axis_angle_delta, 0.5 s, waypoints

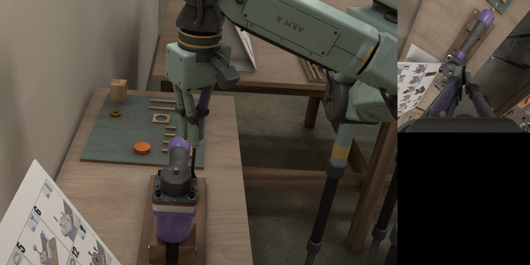R 656 139 261, 0 0 -100, -97 -25 0, 4. Camera 898 758 666, -32 -79 -52, -94 34 6

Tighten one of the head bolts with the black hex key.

position: -0.1 0.0 -0.5; rotation: -0.01 -0.01 -1.00 3.2; gripper: 0.0
